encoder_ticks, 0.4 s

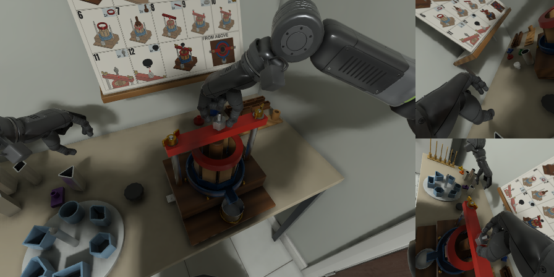R joints 94 51 -70 115 96 -72 5, 428 -118 274, -1 -1 -100, 50 87 -1, 20, tips 13 22 124, 15 71 125, 7 43 70, -9 40 62, -21 40 56. L joints 96 69 -97 112 77 -34 15, 520 231 181, 21 -15 -97, -79 55 -26, 44, tips 15 -17 125, 23 -77 126, 6 -76 125, -10 -41 66, -21 -39 60. Torso joints 250. Base. Head -13 43. Camera 111 -18 578, 65 -16 -74, -22 -98 2
3119,2633,1256,3360,3136,1231,2105,20,13,22,124,15,71,125,7,43,70,-9,40,62,-21,40,56,3142,2830,949,3321,2921,1660,2223,44,15,-17,125,23,-77,126,6,-76,125,-10,-41,66,-21,-39,60,250,0,0,2048,1904,2542

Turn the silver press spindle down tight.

3071,2513,1305,3126,3398,1027,1468,18,15,25,124,15,69,125,6,43,74,-9,40,65,-21,39,60,3140,2829,948,3320,2919,1663,2223,44,15,-17,125,23,-77,126,6,-76,125,-10,-41,66,-21,-39,60,252,0,0,2048,1905,2542
